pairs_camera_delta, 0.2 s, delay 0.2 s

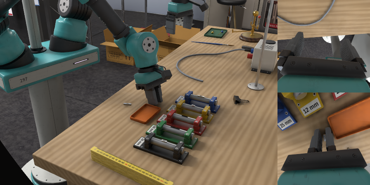R 55 24 1016, 22 94 25, -73 33 -60, 13. L 163 -261 1206, 1 88 47, -72 33 -61, 94. Camera 517, -1 -88 -47

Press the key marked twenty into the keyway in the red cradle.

R: position x=+3 y=+2 z=-3 rotation rx=-0.1 ry=+0.0 rz=+0.0 | L: position x=+0 y=+0 z=+0
